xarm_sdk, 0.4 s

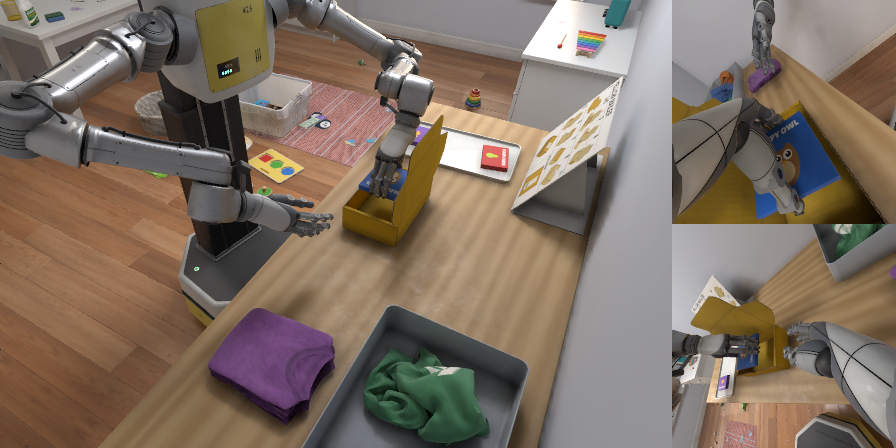R 516 -185 947, -35 90 -26, 84 18 -51, 39, tips 26 88 116, 34 139 119, 6 148 126, -22 140 120. L 576 82 870, 0 0 -100, -19 98 0, 104, tips 8 16 130, 25 -115 134, 7 -114 135, -11 -115 130. Base. Camera 1130 -756 1633, -48 55 -68, 75 66 0
right.set_servo_cartesian([516.1, -184.5, 947.2, -117.2, -55.2, 44.0])
right.set_gripper_position(321)
right.move_thumb(26.3, 88.0, 115.9)
right.move_index(34.4, 138.7, 119.4)
right.move_middle(5.8, 148.1, 126.1)
right.move_ring(-22.2, 139.6, 120.1)
left.set_servo_cartesian([576.2, 81.6, 870.4, -179.9, 0.0, -169.2])
left.set_gripper_position(850)
left.move_thumb(8.0, 16.2, 129.8)
left.move_index(24.8, -115.0, 133.8)
left.move_middle(7.0, -114.5, 134.8)
left.move_ring(-10.6, -115.4, 130.1)
base.move(0.0, 0.0, 0.0)

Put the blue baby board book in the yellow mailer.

right.set_servo_cartesian([516.1, -184.8, 947.1, -117.2, -55.2, 44.0])
right.set_gripper_position(319)
right.move_thumb(26.4, 88.3, 115.6)
right.move_index(34.2, 137.9, 119.7)
right.move_middle(5.8, 147.5, 126.2)
left.set_servo_cartesian([588.3, 83.2, 837.5, -179.9, 0.0, -169.1])
left.set_gripper_position(819)
left.move_thumb(4.1, 2.1, 131.9)
left.move_index(23.0, -99.7, 137.7)
left.move_middle(6.4, -101.6, 135.8)
left.move_ring(-10.6, -112.4, 131.1)
